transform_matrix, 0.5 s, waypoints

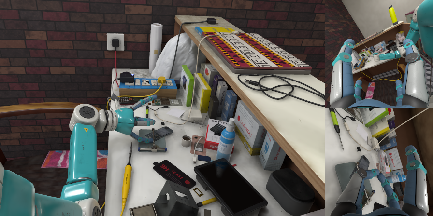R 551 -537 70, 31 -92 -25, -86 -38 34, 0, tips 0 -8 122, 77 0 121, 0 4 120, -62 0 126. L 338 62 326, 8 -99 -7, -95 -10 31, 126, tips 0 73 123, 73 0 123, 0 -73 123, -73 0 123. Camera -131 -443 528, 85 -16 -51, -14 -99 7
right matrix: 0.405 -0.861 0.308 0.551 -0.114 -0.381 -0.917 -0.537 0.907 0.337 -0.252 0.070; gripper: 0.000; thumb: 0.000 -0.008 0.122; index: 0.077 0.000 0.121; middle: 0.000 0.004 0.120; ring: -0.062 0.000 0.126
left matrix: 0.313 -0.946 0.082 0.338 -0.040 -0.100 -0.994 0.062 0.949 0.308 -0.069 0.326; gripper: 0.126; thumb: 0.000 0.073 0.123; index: 0.073 0.000 0.123; middle: 0.000 -0.073 0.123; ring: -0.073 0.000 0.123

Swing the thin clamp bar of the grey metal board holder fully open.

right matrix: 0.340 -0.888 0.310 0.547 -0.117 -0.367 -0.923 -0.537 0.933 0.277 -0.229 0.068; thumb: 0.000 0.001 0.117; index: 0.079 0.000 0.120; middle: 0.000 -0.005 0.115; ring: -0.079 0.000 0.120
left matrix: 0.313 -0.946 0.082 0.339 -0.041 -0.100 -0.994 0.061 0.949 0.308 -0.070 0.326
